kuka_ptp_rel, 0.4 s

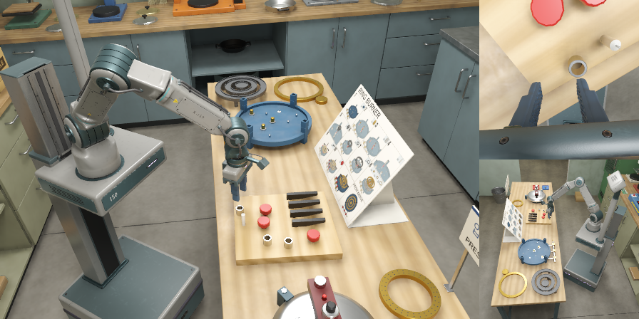R joints 18 41 39 104 -34 48 35, 557 97 91, 0 1 -100, 6 -100 -1, 40. Torso joints 557. Base. Camera 1044 -694 922, -41 68 -60, 87 49 -5

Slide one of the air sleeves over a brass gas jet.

PTP_REL {A1 1.75, A2 0.79, A3 -0.62, A4 -1.16, A5 -0.28, A6 0.27, A7 -3.29}
